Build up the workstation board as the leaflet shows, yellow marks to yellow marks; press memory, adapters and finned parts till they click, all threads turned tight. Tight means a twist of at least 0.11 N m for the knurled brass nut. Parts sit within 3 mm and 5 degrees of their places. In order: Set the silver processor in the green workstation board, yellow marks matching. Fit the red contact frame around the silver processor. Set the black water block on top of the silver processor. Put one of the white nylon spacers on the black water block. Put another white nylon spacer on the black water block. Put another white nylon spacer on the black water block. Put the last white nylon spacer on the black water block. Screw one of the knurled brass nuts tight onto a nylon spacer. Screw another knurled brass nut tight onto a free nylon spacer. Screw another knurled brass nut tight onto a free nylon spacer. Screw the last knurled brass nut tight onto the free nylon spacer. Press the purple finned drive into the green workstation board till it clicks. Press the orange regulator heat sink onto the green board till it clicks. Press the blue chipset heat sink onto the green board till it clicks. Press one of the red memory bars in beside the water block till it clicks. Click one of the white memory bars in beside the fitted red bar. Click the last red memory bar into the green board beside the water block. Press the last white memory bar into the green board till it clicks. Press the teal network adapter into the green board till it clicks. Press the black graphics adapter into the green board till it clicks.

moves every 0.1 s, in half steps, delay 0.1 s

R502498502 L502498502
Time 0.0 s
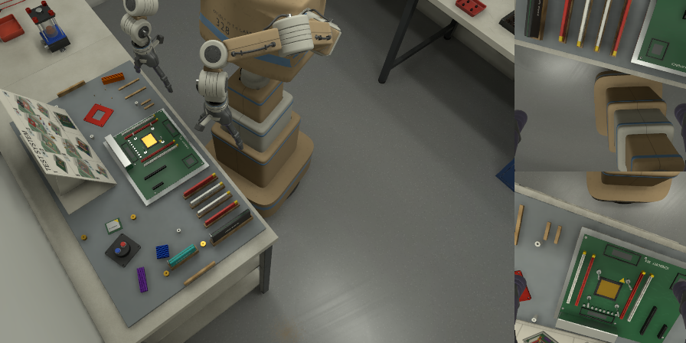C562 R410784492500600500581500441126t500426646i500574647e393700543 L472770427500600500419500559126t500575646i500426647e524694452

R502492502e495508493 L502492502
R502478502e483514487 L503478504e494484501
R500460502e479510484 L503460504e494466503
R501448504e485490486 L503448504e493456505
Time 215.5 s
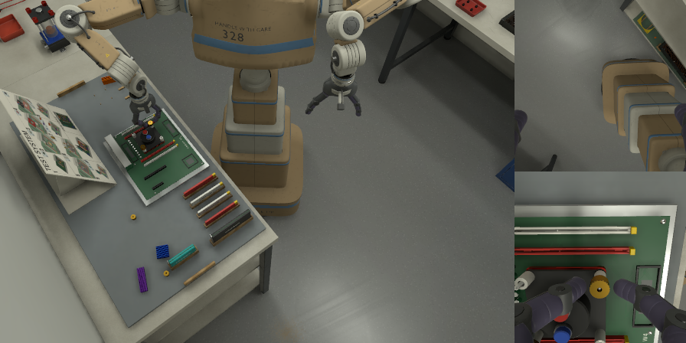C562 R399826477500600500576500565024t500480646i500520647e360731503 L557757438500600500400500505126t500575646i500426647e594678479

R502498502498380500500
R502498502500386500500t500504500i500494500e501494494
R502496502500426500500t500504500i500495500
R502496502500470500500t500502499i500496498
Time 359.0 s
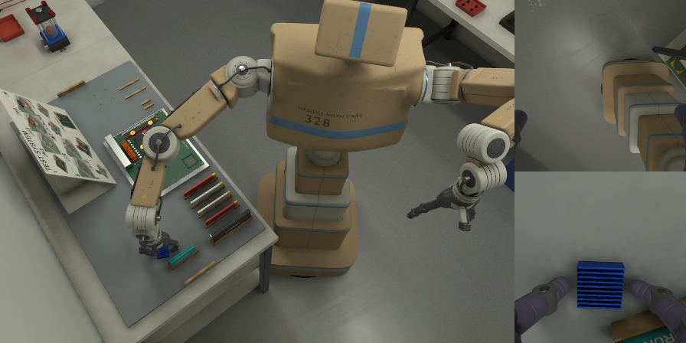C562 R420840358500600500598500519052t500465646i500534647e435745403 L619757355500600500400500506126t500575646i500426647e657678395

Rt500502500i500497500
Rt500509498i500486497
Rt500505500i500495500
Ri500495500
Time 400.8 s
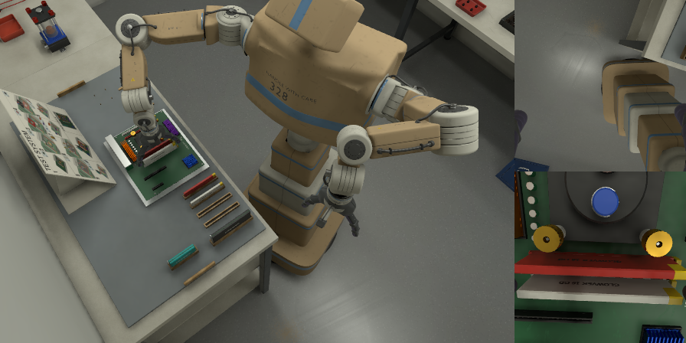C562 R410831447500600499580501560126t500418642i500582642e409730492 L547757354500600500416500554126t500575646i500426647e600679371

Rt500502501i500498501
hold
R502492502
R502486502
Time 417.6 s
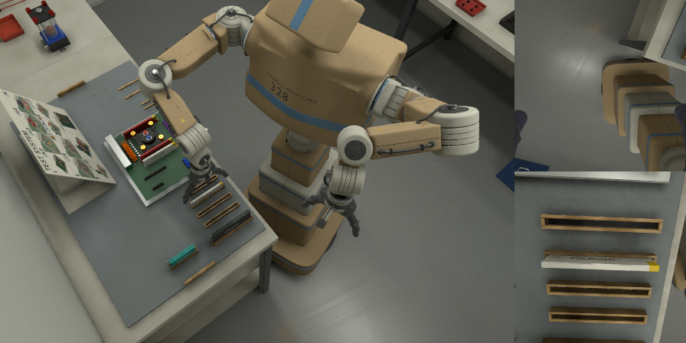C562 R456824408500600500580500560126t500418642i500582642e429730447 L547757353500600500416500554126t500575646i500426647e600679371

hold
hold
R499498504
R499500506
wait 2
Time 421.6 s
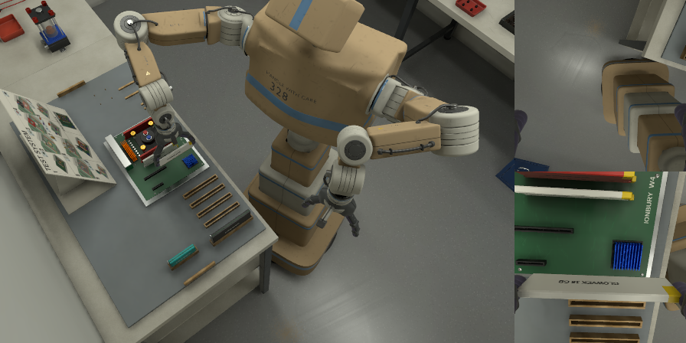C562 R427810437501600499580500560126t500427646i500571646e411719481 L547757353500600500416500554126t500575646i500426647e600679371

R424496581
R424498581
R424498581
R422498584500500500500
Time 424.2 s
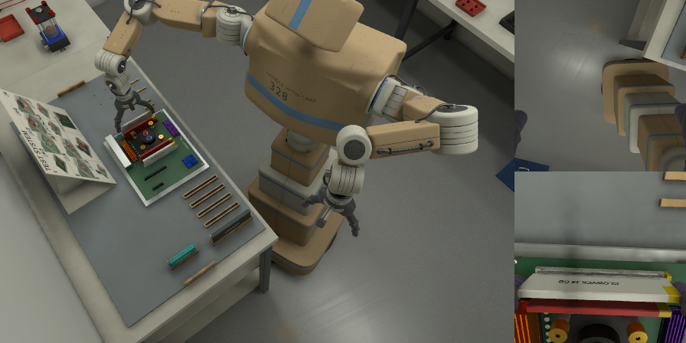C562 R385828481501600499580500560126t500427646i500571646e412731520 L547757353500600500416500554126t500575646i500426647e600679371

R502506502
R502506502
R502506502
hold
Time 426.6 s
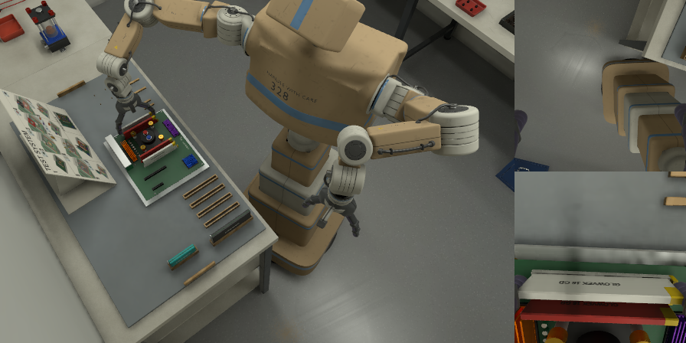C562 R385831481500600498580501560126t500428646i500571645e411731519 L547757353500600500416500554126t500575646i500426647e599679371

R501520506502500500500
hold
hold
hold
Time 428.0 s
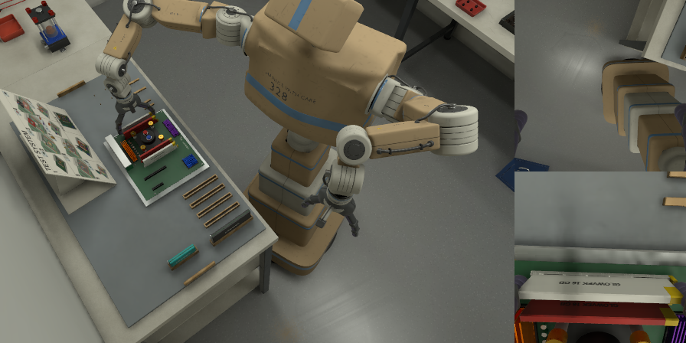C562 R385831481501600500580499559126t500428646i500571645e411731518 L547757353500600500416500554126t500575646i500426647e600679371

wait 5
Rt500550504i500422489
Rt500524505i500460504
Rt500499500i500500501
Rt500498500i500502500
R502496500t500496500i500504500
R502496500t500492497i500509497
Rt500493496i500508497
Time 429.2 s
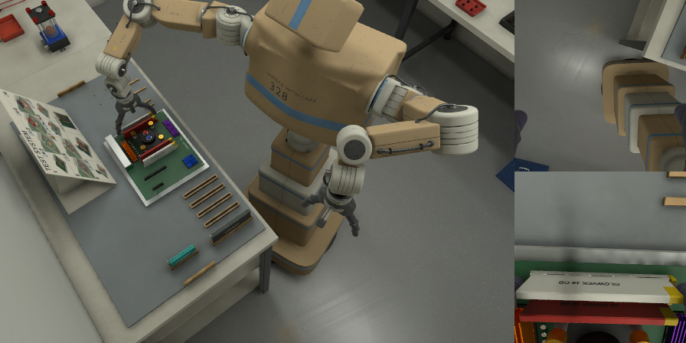C562 R385831481501600499580499559126t500423645i500576644e411731518 L547757354500600500416500554126t500575646i500426647e600679371

Ri500505498
Rt500500499i500501500
Rt500502501i500498501
hold
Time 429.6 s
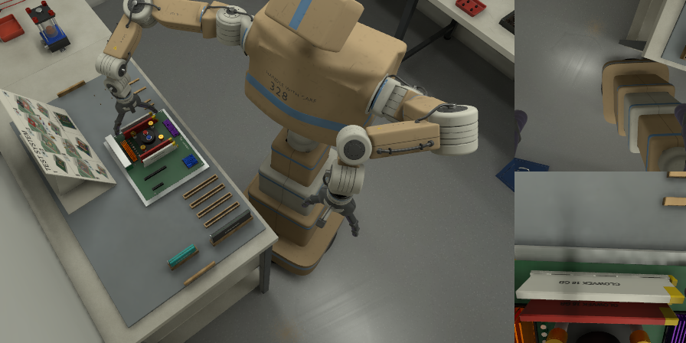C562 R385831481501600499580499559126t500417641i500582642e411731518 L547757353500600500416500554126t500575646i500426647e600679371

R502492502
R503484504498500502500
R503470504
R504456501i500499501
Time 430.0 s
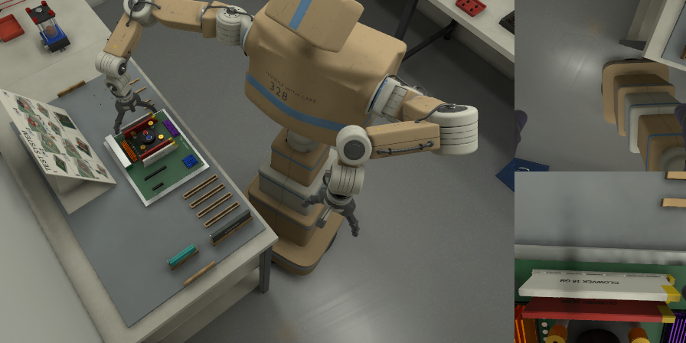C562 R385829481501600499580500559126t500419642i500580643e411731519 L547757353500600500416500554126t500575646i500426647e600679371

R504448499t500511504i500488504
R502446502
R502454500t500511503i500489503
R502468500i500487501
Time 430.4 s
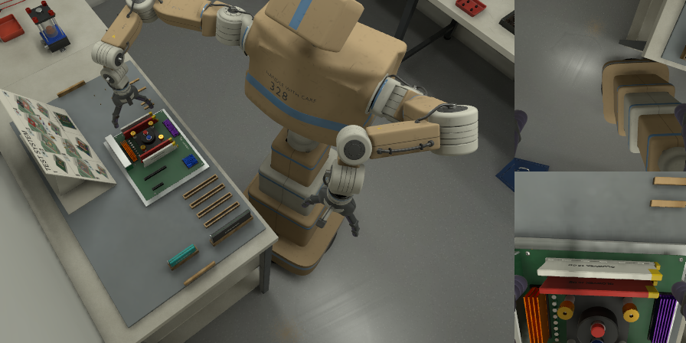C562 R385819481500600498580501559126t500428646i500570646e413729523 L547757353500600500416500554126t500575646i500426647e600679371

R504482499t500503500i500488500
R504492501t500505500i500489500
Rt500509500i500490500
Rt500510500i500489500
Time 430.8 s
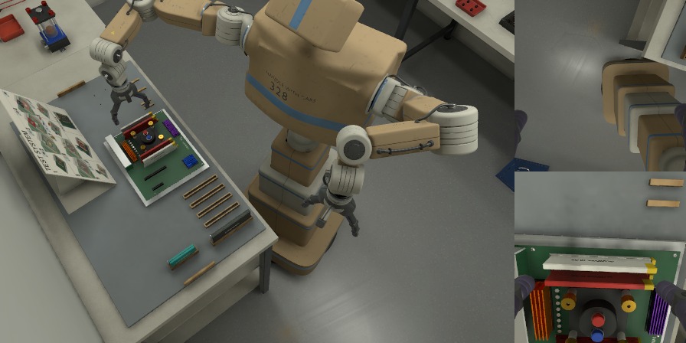C562 R386816481500600499580500559106t500435646i500557647e413729523 L547757353500600500416500554126t500575646i500426647e600679371

Rt500509500i500489500
Rt500507500i500490500
Rt500507500i500489500
R504496499t500508500i500489500
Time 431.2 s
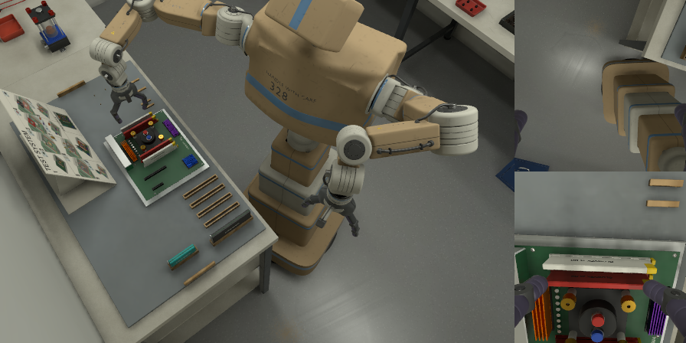C562 R386816481501600499580500559083t500446646i500545647e413729523 L547757353500600500416500554126t500575646i500426647e600679371

Rt500508500i500489500
R504496499t500509500i500488500
Rt500509500i500488500
Rt500508500i500487500
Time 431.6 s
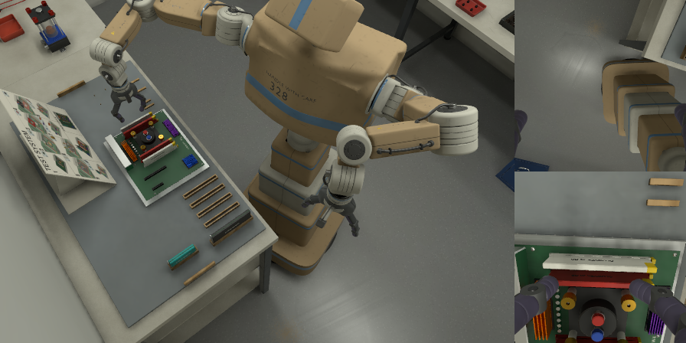C562 R386816481501600499580500559060t500456646i500532647e413729523 L547757353500600500416500554126t500575646i500426647e600679371

Rt500511499i500494499
Rt500512500i500494500 B501502502
Rt500512500 B504510510
Rt500511500i500498500 B509524524
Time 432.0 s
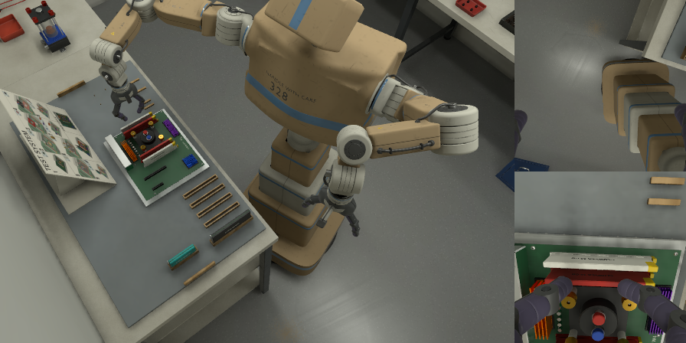C562 R386817479501600499580500560037t500469646i500523647e413729523 L548756353500600500416500554126t500575646i500426647e600679370

Rt500507498i500488496 B513538537
Rt500501500i500500499 B516549547
Rt500502500i500501500 B518554552
B518553552
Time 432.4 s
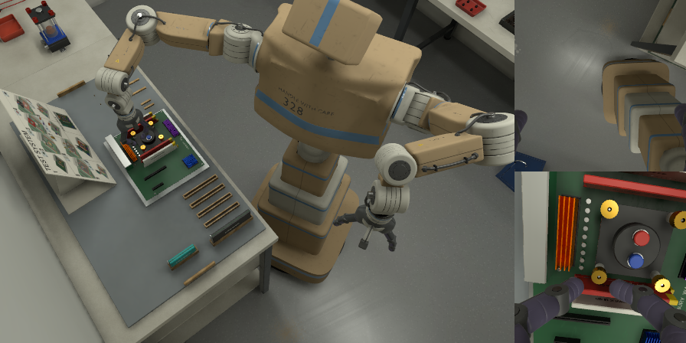C562 R397816447501600499573500569024t500477645i500517645e417728497 L573757340500600500410500544126t500575646i500426647e620679364

B516547547
R498500509 B513536536
B508522522
hold
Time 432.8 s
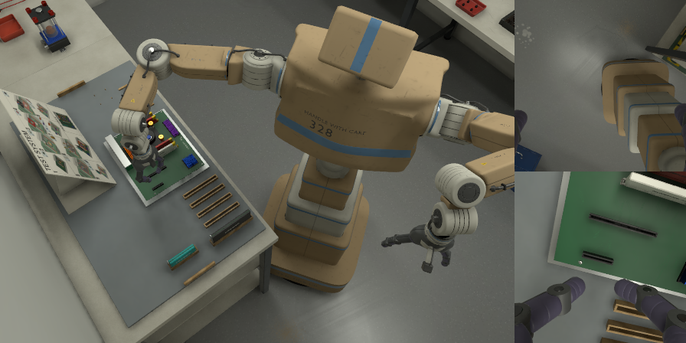C562 R413816414500600499564500577026t500478646i500520646e428729465 L600757330500600500405500532126t500575646i500426647e645679360

hold
hold
hold
hold
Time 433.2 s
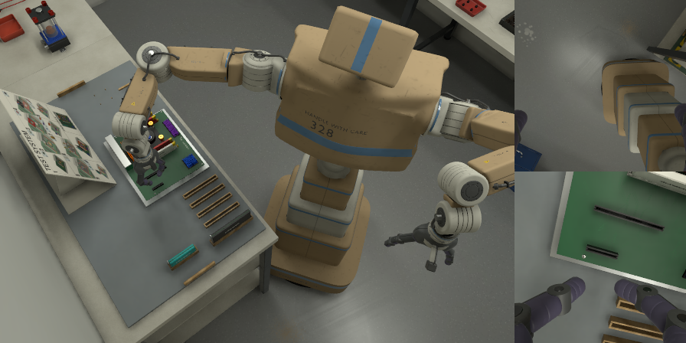C562 R413817414501600499563500577026t500479646i500520646e429729461 L600756331500600500405500532126t500575646i500426647e648679360

hold
hold
hold
hold
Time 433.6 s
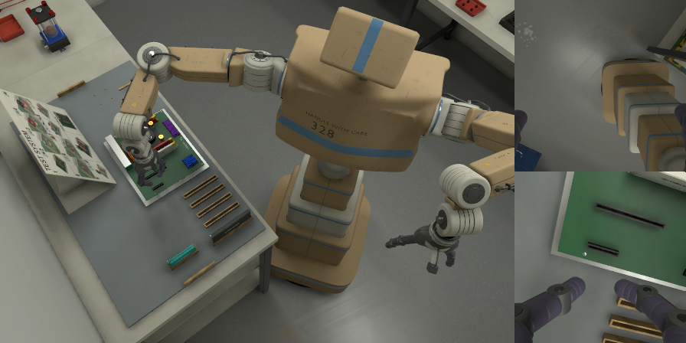C562 R413816413501600499563500577026t500479646i500520646e429729461 L601757330500600500405500532126t500575646i500426647e648679359

hold
R508496490500508500500
R516496479500520500500
R527494458500540500500
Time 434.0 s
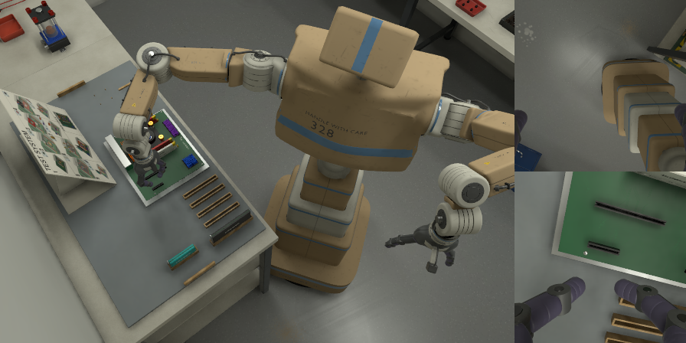C562 R414816412501600499566500575026t500479646i500520646e429728461 L601757330500600500405500532126t500575646i500426647e648679359

R537494438500558500500
R548494420500574500500
R554494408500584500500
R556494406502590500500
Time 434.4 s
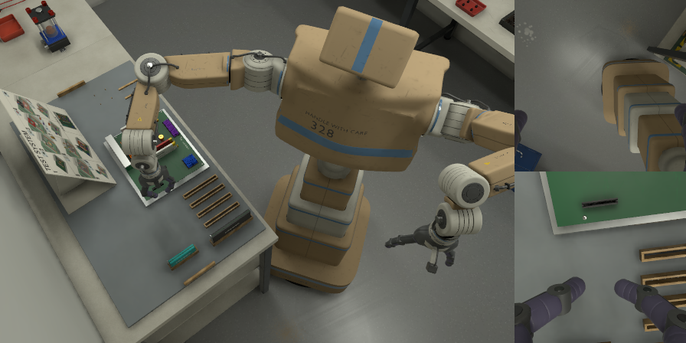C562 R422816398500600499592500539026t500479646i500520646e429727450 L601757330500600500405500532126t500575646i500426647e648679359

R559494403502592500500e521492396
R557494404500592500500e530486399
R556494408500590500500e540486401
R554494410500588500500e547492404
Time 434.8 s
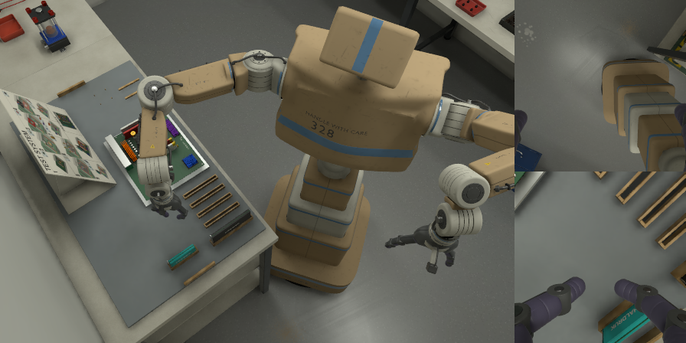C562 R433815377500600500597500475026t500479646i500520646e433725429 L601757330500600500405500532126t500575646i500426647e648678359

R552496411500586500500
R543502427498570500500
R536508444498554500500
R521508470500532500500
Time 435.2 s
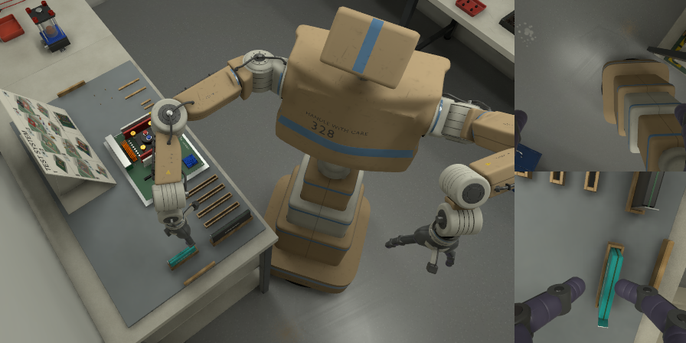C562 R442816360500600500568500427026t500479646i500520646e443726411 L601757330500600500405500532126t500575646i500426647e648678360

R510506486500516500500
R504502497498506500500
hold
R501498504
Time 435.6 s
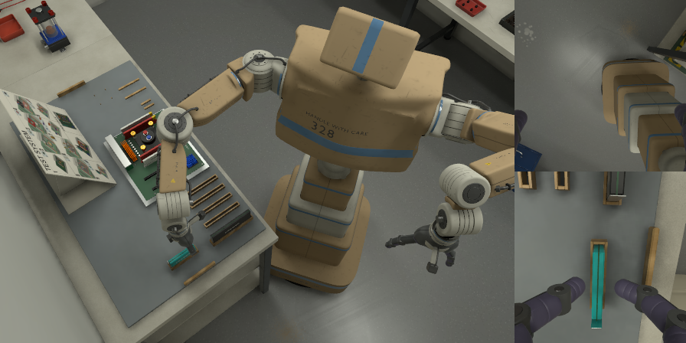C562 R444818356500600500559500419026t500479646i500520646e447728406 L601757330500600500405500532126t500575646i500426647e648678360

hold
hold
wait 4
R494502499
R484508493
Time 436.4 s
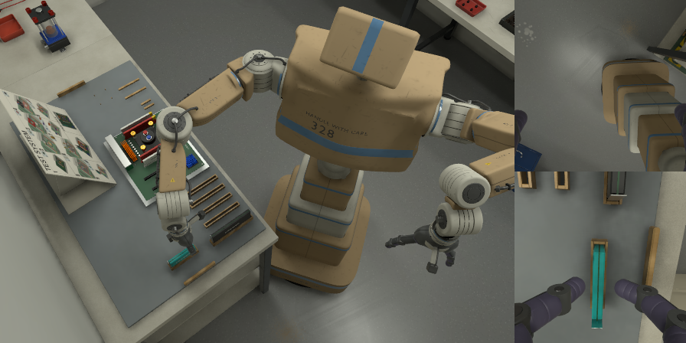C562 R444818356500600500559500420026t500479646i500520646e447728406 L601757330500600500405500532126t500575646i500426647e648678360

R477520486500498500500
R475528484
R479534488
R491536496
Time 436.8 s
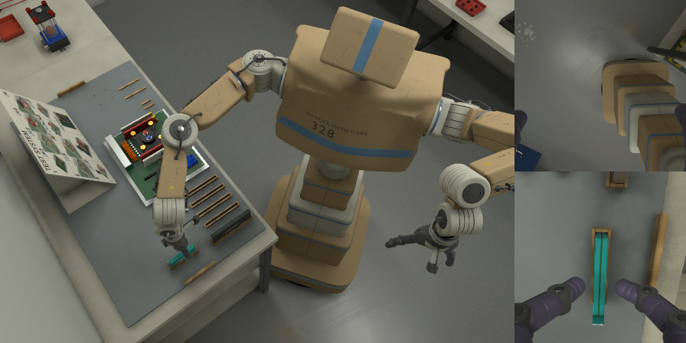C562 R440822353500600500560500420026t500479646i500520646e450732402 L601757330500600500405500532126t500575646i500426647e648678359

R498536500
R502536502
R503528504
R503518504
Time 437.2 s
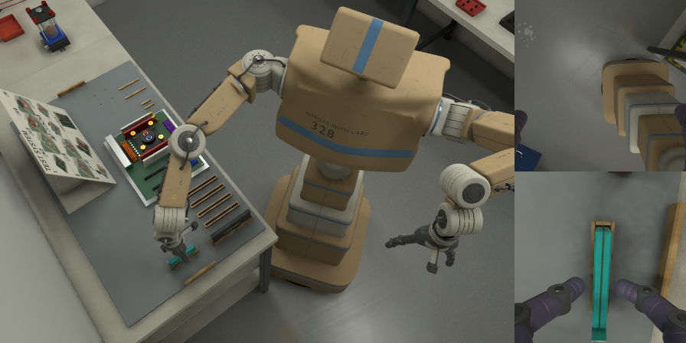C562 R438830352500600500560500420026t500479646i500520646e454738399 L601757330500600500405500532126t500575646i500426647e648678360

hold
R503500506
hold
hold
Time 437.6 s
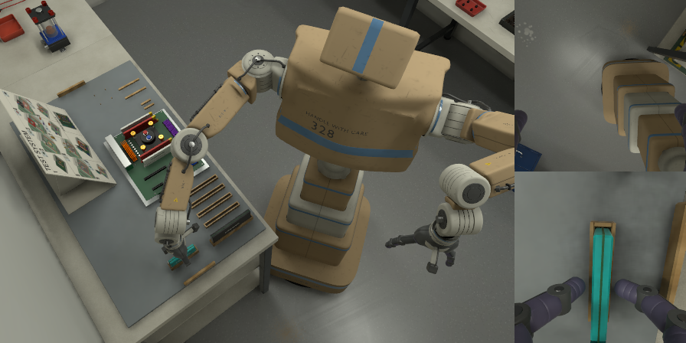C562 R438833352500600500560500420026t500479646i500520646e455739399 L601757330500600500405500532126t500575646i500426647e648678360

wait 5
Rt500504500i500496500
hold
Rt500504500i500496500
Rt500504500i500496500
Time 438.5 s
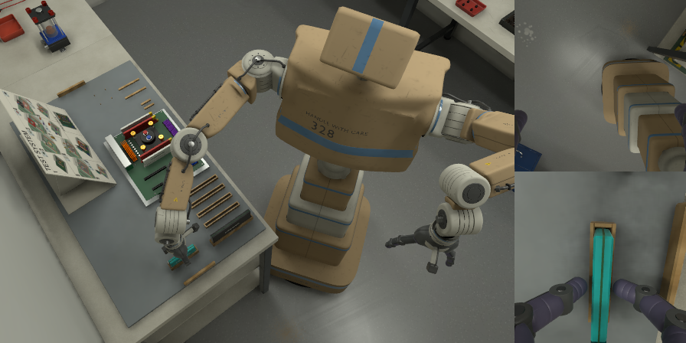C562 R438833352500600500560500420021t500481646i500518646e455739399 L601757330500600500405500532126t500575646i500426647e648678360

Rt500504500i500496500
Rt500504500i500496500
Rt500504500i500496500
Rt500504499i500494498
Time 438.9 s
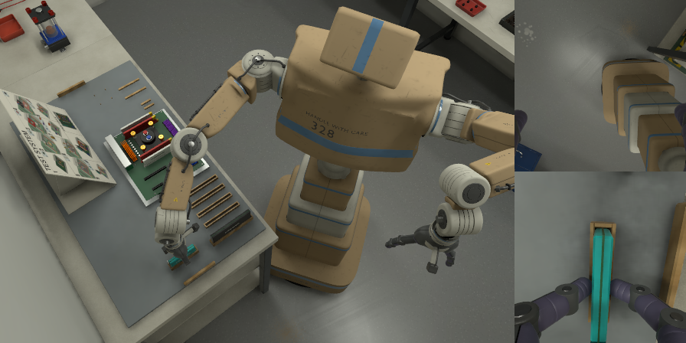C562 R438833352500600500560500420013t500486646i500514647e455739399 L601757330500600500405500532126t500575646i500426647e648678360

Rt500513494i500480491
Rt500522488i500467481
Rt500524486i500464477
Rt500525486
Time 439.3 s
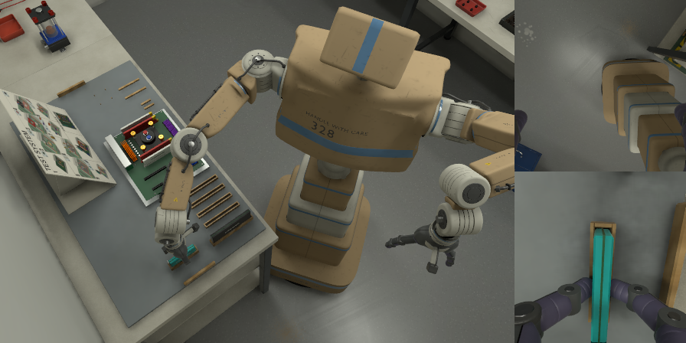C562 R438833352500600500560500420008t500488645i500512646e455739399 L601757330500600500405500532126t500575646i500426647e648678360

Rt500524487i500464478
hold
hold
R503488506
R503480506
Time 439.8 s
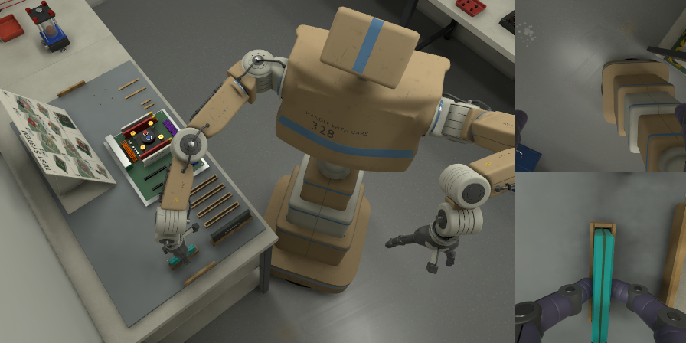C562 R438833352500600500560500420008t500488645i500512646e455739399 L601757330500600500405500532126t500575646i500426647e648678360

R503464506
R503450507500498500500
R506446519500490500500
R510448531500482498500
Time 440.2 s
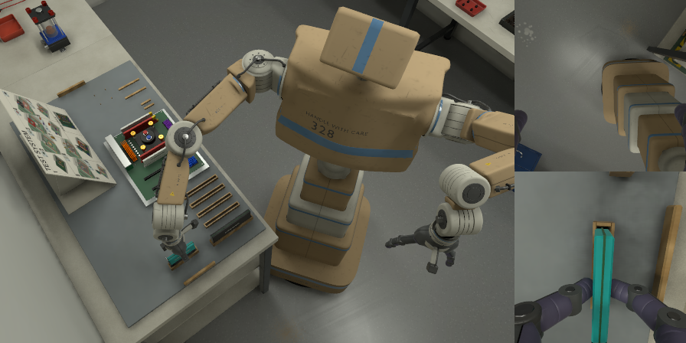C562 R438826353500600500561500421008t500488645i500512646e452735401 L601757330500600500405500532126t500575646i500426647e648678360

R515462546500476498500
R516476554498470498500
R513488548498474498500
R510492533500482498500e484488521
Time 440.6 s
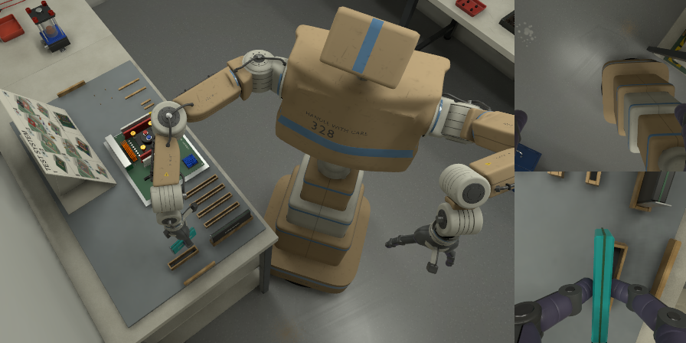C562 R441819362501600498575499433008t500488645i500512646e443729411 L601757330500600500405500532126t500575646i500426647e648678360

R507496517502490498500
hold
hold
hold
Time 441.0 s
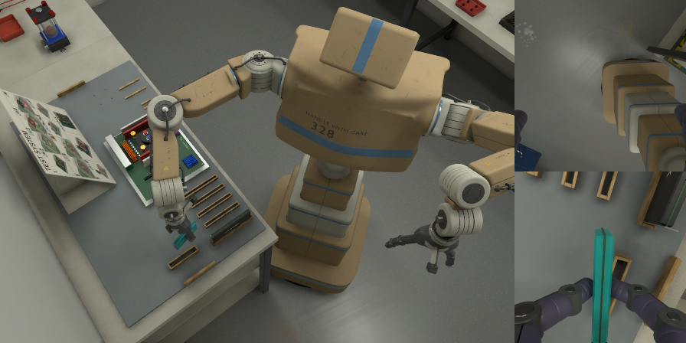C562 R442819365502600499579498438008t500488645i500512646e440727415 L601757330500600500405500532126t500575646i500426647e648679360

hold
hold
R502496500
R500496500
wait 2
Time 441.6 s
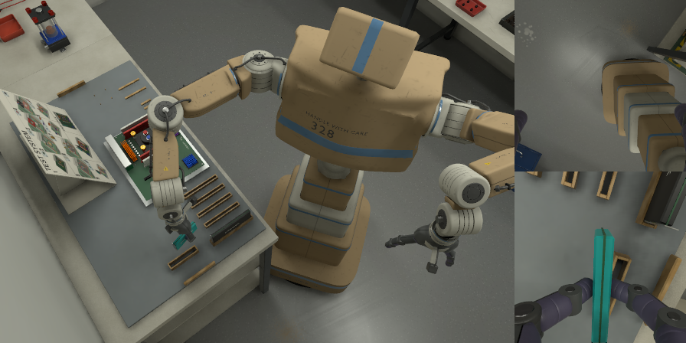C562 R441819365502600499578498438008t500488645i500512646e440727415 L601757330500600500405500532126t500575646i500426647e648679360

hold
B499497495
B497490482
B493480464
B490471449
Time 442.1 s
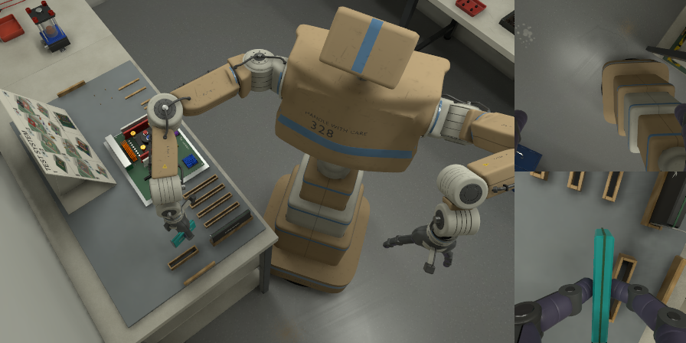C562 R439819368502600499577498436008t500488645i500512646e438727419 L598757330500600500406500534126t500575646i500426647e645679359

B488466439
B488467439
B489470445
B492478460
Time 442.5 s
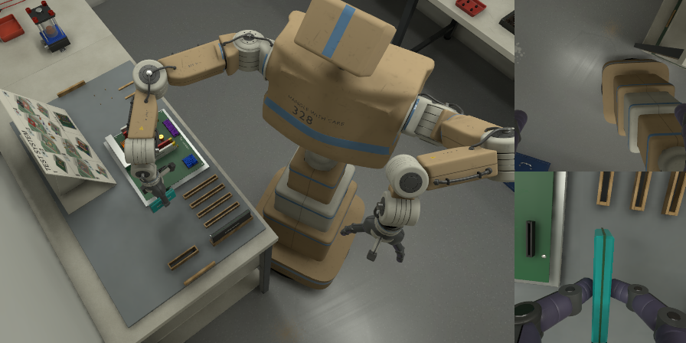C562 R418819400502600499566498425008t500488645i500512646e426727449 L568756336500600500413500549126t500575646i500426647e620679357

B496488478
hold
hold
hold
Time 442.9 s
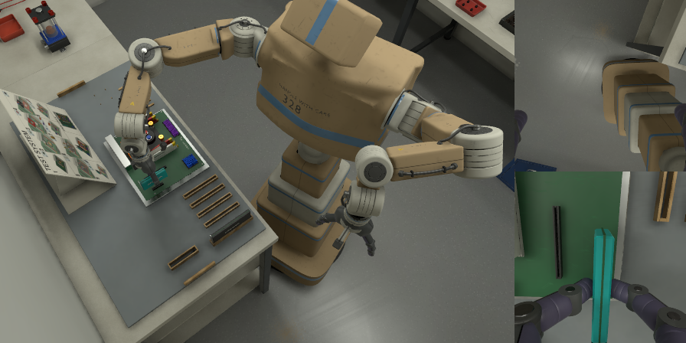C562 R411819415502600498560498420008t500488645i500512646e423727463 L556757341500600500417500555126t500575646i500426647e609679357

hold
R497502507 L499496506
R499506506
R499512506
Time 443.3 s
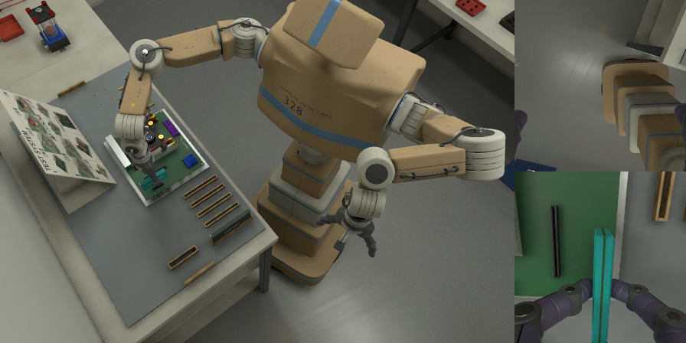C562 R411819415502600498560498420008t500488645i500512646e423728464 L556757340500600500417500555126t500575646i500426647e609679357

R497516507
R499514504
R500508502
hold
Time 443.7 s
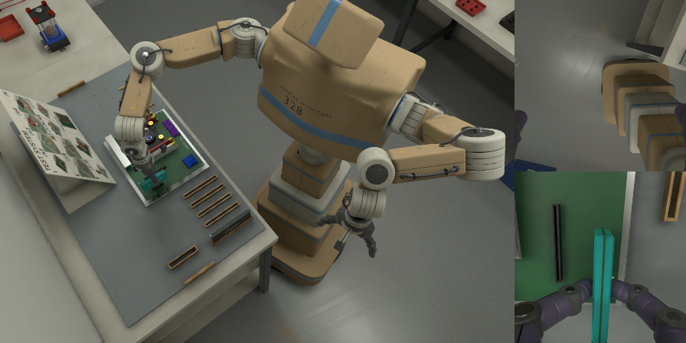C562 R410823416502600499560498420008t500488645i500512646e423730463 L556757340500600500417500555126t500575646i500426647e609679357

hold
hold
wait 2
R504498501498500500500
R506500499
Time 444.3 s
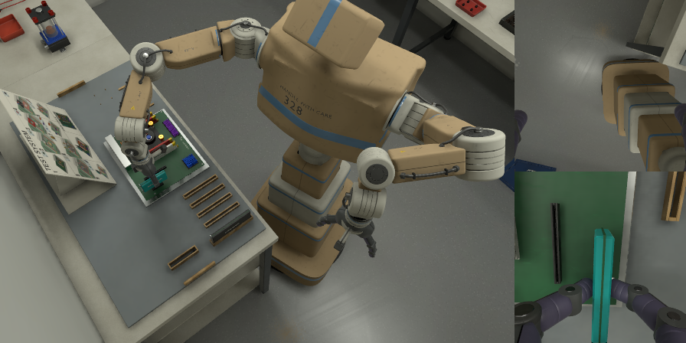C562 R410824416502600499560498420008t500488645i500512646e423730463 L556757340500600500417500555126t500575646i500426647e609679357

R506502499498500500500
R504504499
R502506502
R502506502
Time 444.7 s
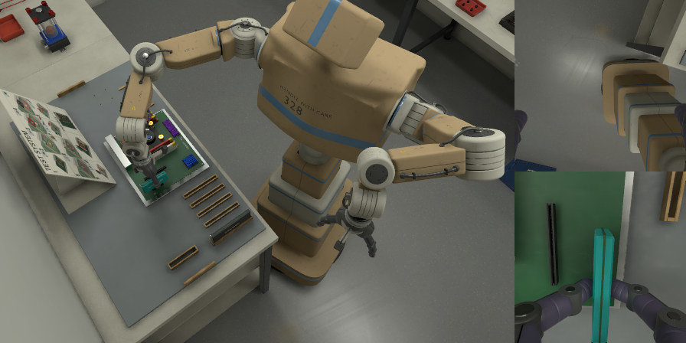C562 R410825415502600497560497420008t500488645i500512646e423731464 L556757340500600500417500555126t500575646i500426647e609679357

R503508504
R503496504
hold
R505496503
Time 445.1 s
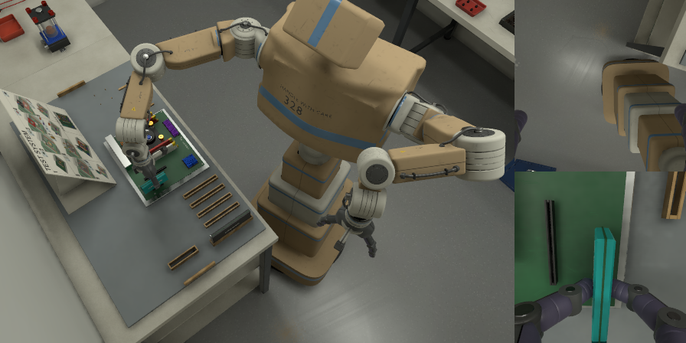C562 R410825415501600497560497420008t500488645i500512646e423731464 L556757340500600500417500555126t500575646i500426647e609679357

hold
hold
Rt500523488i500464477
R502494502
R503492504
